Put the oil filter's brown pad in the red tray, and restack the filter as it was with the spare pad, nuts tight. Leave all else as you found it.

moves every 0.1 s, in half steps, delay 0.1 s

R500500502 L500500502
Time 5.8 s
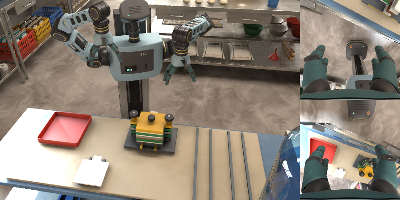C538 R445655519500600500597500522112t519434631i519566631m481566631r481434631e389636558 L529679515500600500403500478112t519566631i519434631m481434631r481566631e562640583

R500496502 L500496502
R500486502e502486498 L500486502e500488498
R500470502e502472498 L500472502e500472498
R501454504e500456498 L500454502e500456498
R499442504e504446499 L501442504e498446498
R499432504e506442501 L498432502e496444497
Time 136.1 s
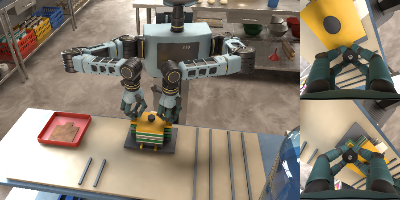C538 R479689464500600500586500551007t521489628i519513630m481513629r481487629e414647504 L515690458500600500567500574007t523508627i519485630m481493628r481512629e587637484

Rt497523488i500462474m500466477r500532478 Lt494491495i500528484m500517488r500477487
R501496506498518500500 L501494510500520500500t493494497i500525487m500512492r500481490
Rt498524487m500472481r500528481 L501492510500512500500t493497498i500522490m500508494r500485492
Lt493499499i500519492m500505496r500488494
Ri500462474m500473482r500527482 Lt493501500i500516494m500502498r500491496
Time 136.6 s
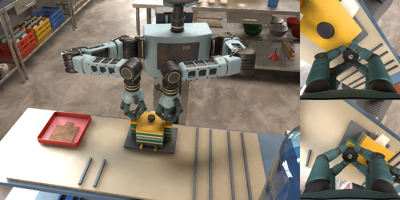C538 R479689463500600501594499535013t521486629i519516630m481509628r481492629e414647503 L515690457500600500581500559005t526505627i519484630m481498627r481509628e587637484

R499496506498506500500 Lt493502500i500514495m500500499r500493497
Rm500474483r500526482 Lt493501500i500513495m500499499r500494498
L499494510m500499499
R501498506500500500500 L501498506500500500500i500513495
Lm500499499
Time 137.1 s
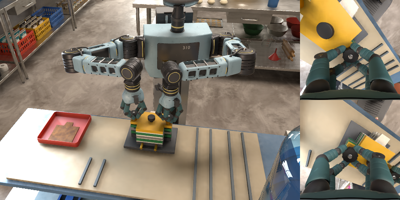C538 R479689463500600501594500535013t521486629i519516630m481509628r481492629e414647503 L515690457500600500581500559009t525508628i519483630m481497627r481510628e587638484

hold
hold
R501496506496504499500t499515493i500475487m500484492r500517491 L501496508t495500499i500512496m500498500r500495498
R499496508t500503499i500495499m500497499r500503499 L499494510t495506500i500504498m500490502r500503500
Rt500498500i500502500m500502500r500498500 Lt495515502i500492500m500479504r500514502
R499498508498500500500t499497500i500503500m500503500r500496500 L499494510498504500500t494521503i500487501m500474504r500519503
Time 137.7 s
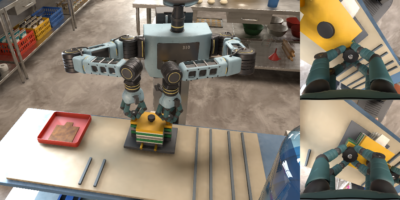C538 R479689463500600501593499537015t522485629i519517631m481509629r481491629e415647503 L515690457500600500580500560010t525509628i519483630m481496627r481511628e587638484

R499496508t499492500i500506499m500510500r500488500 L497492510t494518502i500487501m500472504r500519503
Rt498485501i500512499m500520501r500479500 Lt497509500r500510501
R499488508t498486502i500512500m500522502r500478501 L501488504500500500500t499502500i500497500m500494500
R503480504t498494501i500507500r500488501 L502480502m500500499
R502464500i500502500m500505501r500497500 L504464501m500502500
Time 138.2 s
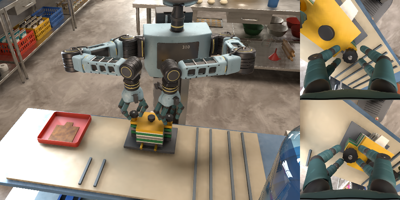C538 R478689464500600500593500536042t520470630i519529631m481527630r481472630e414647504 L514689459500600500581500559046t518531631i519469631m481468631r481530631e587637484

R500448502t499494500i500506500m500506500r500494500 L508450501t500506500i500494500m500495500r500507500
R487438512t500493500i500507500m500505500 L519438506t500508500i500492500m500493500r500508500
R475434522 L532434512
R460438532t500497500 L549436518m500496500
R452442535 L561442518
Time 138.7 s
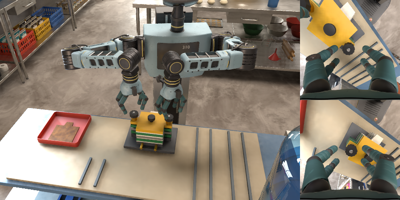C538 R476679465500600500593500536057t519463631i519536631m481537631r481463631e414644504 L517679459499600500580500559058t518537631i519463631m481464631r481537631e589633485

R456456532 L557456517
R467468525 L544468512
R482482517 L525482509
hold
R499496504
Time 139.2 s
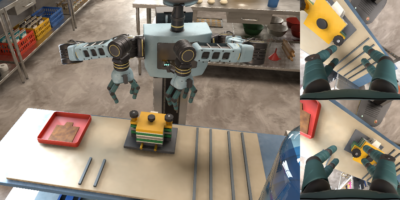C538 R469670470500600500593500537059t519462631i519538631m481537631r481463631e410643511 L526670461499600500580501559060t518538631i519462631m481462631r481538631e597630487

hold
hold
hold
hold
hold
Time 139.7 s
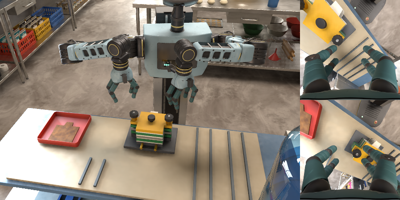C538 R468670471500600500593500537059t519462631i519538631m481537631r481463631e410643511 L526670462500600500580500559060t518538631i519462631m481462631r481538631e598630487

hold
hold
hold
hold
hold
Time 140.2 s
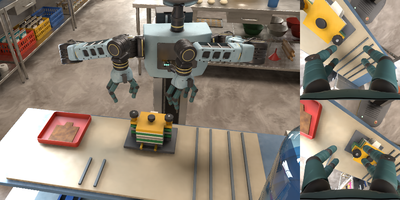C538 R468670471500600500593500537059t519462631i519538631m481537631r481463631e410643511 L526670462500600500580500559060t518538631i519462631m481462631r481538631e598630487

done
